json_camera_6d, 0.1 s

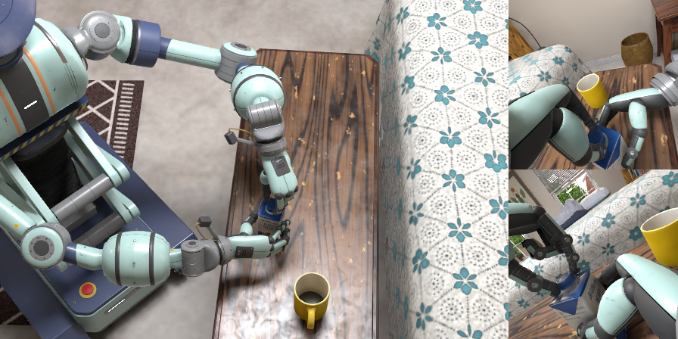R 38 120 1781, 39 -50 77, 91 34 -24, 52, tips 15 15 125, 20 85 129, 4 79 126, -12 81 122. L 41 80 1729, -10 62 78, -50 -71 50, 12, tips 16 -27 124, 15 -63 125, 7 -45 62, -10 -43 56. Camera 2126, -2 -56 -83
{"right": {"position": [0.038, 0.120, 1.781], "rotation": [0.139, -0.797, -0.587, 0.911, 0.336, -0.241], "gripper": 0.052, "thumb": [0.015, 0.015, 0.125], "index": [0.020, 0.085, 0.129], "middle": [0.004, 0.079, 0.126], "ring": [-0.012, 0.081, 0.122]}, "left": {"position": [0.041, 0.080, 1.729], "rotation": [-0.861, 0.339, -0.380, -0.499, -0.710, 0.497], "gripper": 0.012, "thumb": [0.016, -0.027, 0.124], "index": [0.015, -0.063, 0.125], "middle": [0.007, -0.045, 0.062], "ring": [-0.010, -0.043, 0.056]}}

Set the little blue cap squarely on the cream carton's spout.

{"right": {"position": [0.038, 0.119, 1.781], "rotation": [0.139, -0.798, -0.587, 0.911, 0.335, -0.240], "gripper": 0.037, "thumb": [0.015, 0.037, 0.120], "index": [0.021, 0.086, 0.128], "middle": [0.004, 0.062, 0.122], "ring": [-0.012, 0.080, 0.122]}, "left": {"position": [0.040, 0.081, 1.729], "rotation": [-0.979, 0.158, -0.132, -0.205, -0.806, 0.555], "gripper": 0.000, "thumb": [0.016, -0.044, 0.119], "index": [0.017, -0.048, 0.120], "middle": [0.007, -0.045, 0.062], "ring": [-0.010, -0.043, 0.056]}}
